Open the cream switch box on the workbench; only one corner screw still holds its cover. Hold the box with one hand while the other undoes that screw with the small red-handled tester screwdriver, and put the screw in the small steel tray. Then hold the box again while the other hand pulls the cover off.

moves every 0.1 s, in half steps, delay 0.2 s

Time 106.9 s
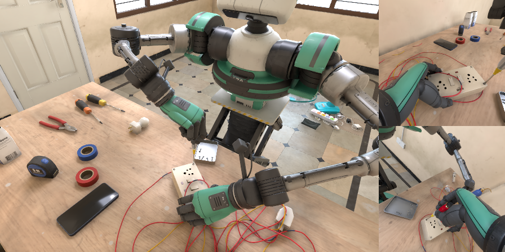C538 R505600365512599501597488477000t522540623i525557626m504550623r490541557l481534562e450565443 L508632338477582552592501539069t515496625i522412626m504411625r488410621l472415609e623582342

R501500496502408500500e574496410
R501500496502416500500
R502500498500430502500
R502500498500450502500
R502500500500474502500
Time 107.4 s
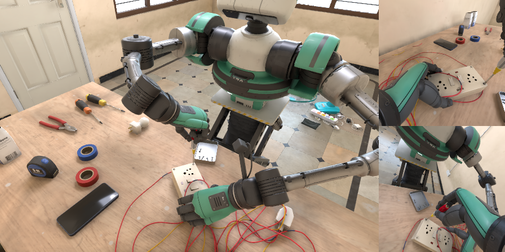C538 R505600365510599509588487546000t522540623i525557626m504550623r490541557l481534562e463566425 L508632338477582552592501539069t515496625i522412626m504411625r488410621l472415609e623582342

R500500500
hold
hold
R500500500502514500500
R500498500502530500500e474498523
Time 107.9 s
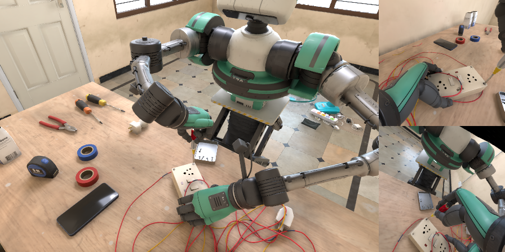C538 R505600365507599511576488564000t522540623i525557626m504550623r490541557l481534562e469565420 L508632338477582552592501539069t515496625i522412626m504411625r488410621l472415609e623582342

R498494502500534500500
R498490502498536500500
R499492504500562500500
R499492506500594500500e422498589
R498494509500610498500e418488610
